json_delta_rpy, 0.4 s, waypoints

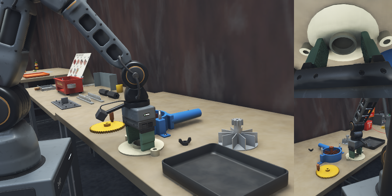R 401 1 16, 0 0 -100, -40 91 0, 66. Base. Camera 353 -709 279, 10 98 -20, 99 -12 -8

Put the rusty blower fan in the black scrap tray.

{"arm": {"position": {"x": 4.7, "y": 16.6, "z": 50.4}, "rotation": {"roll": 0.0, "pitch": 0.1, "yaw": 0.0}, "grip": 0.48}, "base": {"forward": 0.1, "left": 0.0, "turn_left": 0.0}}
